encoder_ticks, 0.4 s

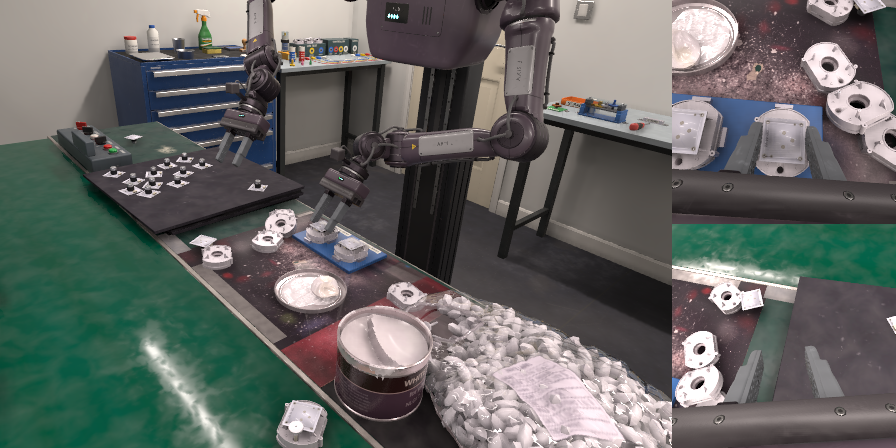R joints 39 85 -90 124 3 -32 -99, 426 -287 152, 66 12 -74, 18 -98 0, 42. L joints 18 19 -95 95 54 -61 -144, 358 -36 49, 64 -9 -77, -14 -99 0, 43. Torso joints 832. Base. Camera 1128 623 557, -70 -56 -45, -65 76 5
2487,3011,1030,3457,2081,1678,916,42,2258,2263,970,3127,2661,1355,412,43,832,0,0,2048

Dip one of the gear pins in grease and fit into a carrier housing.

2487,3011,1030,3458,2081,1678,916,42,2264,2265,964,3138,2673,1346,403,58,832,0,0,2048
